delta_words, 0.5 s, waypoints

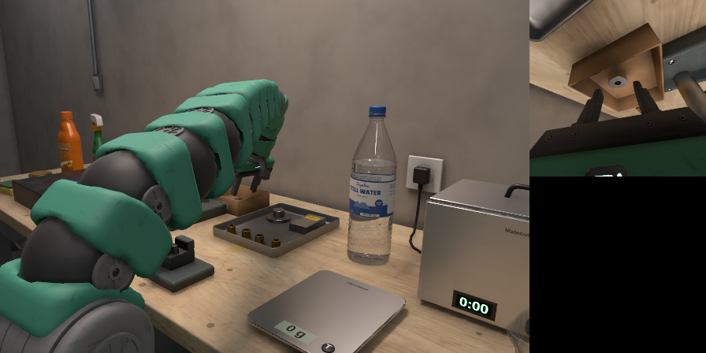R -60 316 1145, -28 86 42, -83 0 -55, 54. Camera 370, 0 24 97, 100 0 0

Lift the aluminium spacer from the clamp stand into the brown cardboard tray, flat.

R right 26 up 63 near 38 tipaway 0
